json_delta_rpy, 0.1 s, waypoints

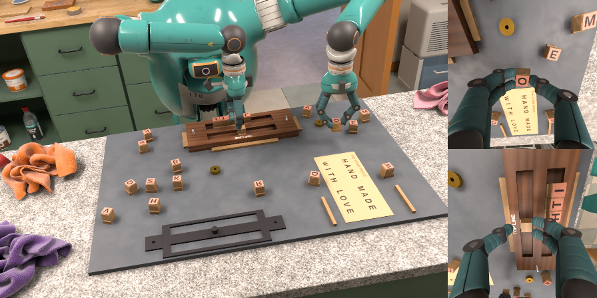R 420 54 939, 2 -2 -100, -100 0 -2, 30, tips 0 -24 145, 12 23 147, -12 23 147. L 491 312 939, 2 0 -100, 17 99 0, 19, tips 0 18 145, 12 -17 146, -12 -18 146. Base. Camera 1439 -65 1605, -80 6 -60, 14 99 -9

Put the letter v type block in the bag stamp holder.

{"right": {"position": {"x": 24.3, "y": -43.7, "z": 10.0}, "rotation": {"roll": -0.3, "pitch": -0.3, "yaw": 0.7}, "thumb": {"thumb_x": 0.0, "thumb_y": 0.4, "thumb_z": 0.0}, "index": {"index_x": 0.0, "index_y": -0.3, "index_z": 0.0}, "middle": {"middle_x": 0.0, "middle_y": -0.3, "middle_z": 0.0}}, "left": {"position": {"x": -25.3, "y": -36.9, "z": 20.0}, "rotation": {"roll": 0.5, "pitch": -1.0, "yaw": -13.7}, "grip": 0.02, "thumb": {"thumb_x": 0.0, "thumb_y": -8.4, "thumb_z": -3.4}, "index": {"index_x": 0.0, "index_y": 6.4, "index_z": -2.3}, "middle": {"middle_x": 0.0, "middle_y": 6.1, "middle_z": -2.6}}, "base": {"forward": 0.1, "left": 0.4, "turn_left": -0.1}}
